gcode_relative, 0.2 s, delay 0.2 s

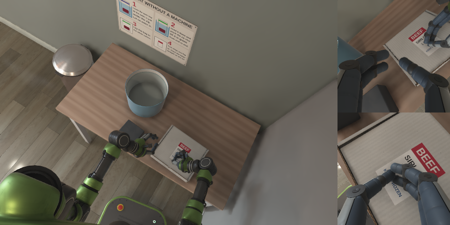R 503 -93 93, 41 45 -79, 74 -67 0, 0, tips 0 -6 144, 12 4 146, -12 4 145. L 495 47 221, 67 -46 -59, -73 -55 -40, 17, tips 0 18 146, 12 -16 146, -12 -16 146. Base. Camera 129 -21 1481, 40 4 -92, 35 -93 11

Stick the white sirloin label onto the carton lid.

T1 G91 G1 X3.4 Y-1.6 Z-11.3
T1 M100 (middle) 0.0 -1.0 -0.1
T2 G91 G1 X0.0 Y0.0 Z0.0 A0.0 B0.0 C0.0 S16.8
